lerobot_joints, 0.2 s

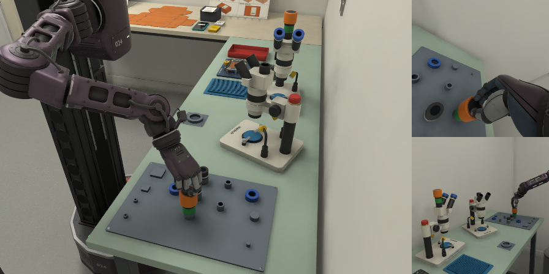R joints 96 77 -120 106 45 -54 80, 476 -397 102, -1 1 -100, 87 -49 -1, 14, tips 12 26 105, 20 52 105, 6 52 105, -9 34 55, -18 33 50. Torso joints 686. Base. Camera 673 -917 651, -23 78 -59, 96 29 0
{"j1.pos": 95.8, "j2.pos": 76.5, "j3.pos": -119.6, "j4.pos": 106.3, "j5.pos": 44.8, "j6.pos": -53.6, "j7.pos": 80.1, "grip.pos": 17, "thumb_x.pos": 12.4, "thumb_y.pos": 25.8, "thumb_z.pos": 104.8, "index_x.pos": 19.7, "index_y.pos": 51.9, "index_z.pos": 105.4, "middle_x.pos": 5.7, "middle_y.pos": 52.4, "middle_z.pos": 105.1, "ring_x.pos": -8.5, "ring_y.pos": 34.0, "ring_z.pos": 55.5, "little_x.pos": -18.2, "little_y.pos": 33.2, "little_z.pos": 50.1, "t1.pos": 686.2, "forward.pos": 0.0, "left.pos": 0.0, "turn_left.pos": 0.0}

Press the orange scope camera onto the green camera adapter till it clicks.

{"j1.pos": 94.7, "j2.pos": 76.1, "j3.pos": -119.8, "j4.pos": 105.5, "j5.pos": 44.1, "j6.pos": -52.7, "j7.pos": 80.9, "grip.pos": 17, "thumb_x.pos": 12.5, "thumb_y.pos": 25.9, "thumb_z.pos": 104.8, "index_x.pos": 19.8, "index_y.pos": 52.5, "index_z.pos": 105.6, "middle_x.pos": 5.8, "middle_y.pos": 52.6, "middle_z.pos": 105.1, "ring_x.pos": -8.5, "ring_y.pos": 34.0, "ring_z.pos": 55.0, "little_x.pos": -18.0, "little_y.pos": 33.4, "little_z.pos": 49.9, "t1.pos": 685.9, "forward.pos": 0.1, "left.pos": 0.0, "turn_left.pos": 0.0}
